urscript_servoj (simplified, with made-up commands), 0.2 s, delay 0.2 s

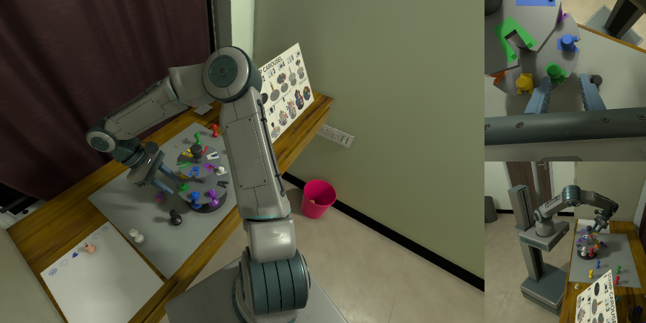R joints 23 50 65 106 -45 93 12, 442 87 134, -35 -42 -84, -76 65 0, 38. Torso joints 557. Base. Camera -9 109 696, 56 -34 -75, -52 -85 0
servoj([0.4091, 0.8641, 1.1315, 1.8440, -0.7853, 1.6273, 0.2020])
rq_move(166)
set_torso([0.557])
set_base([0.000, 0.000, 0.0000])

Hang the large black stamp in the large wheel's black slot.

servoj([0.3747, 0.9213, 1.0473, 1.8161, -0.5377, 1.5891, 0.5682])
set_base([0.000, 0.000, -0.0002])
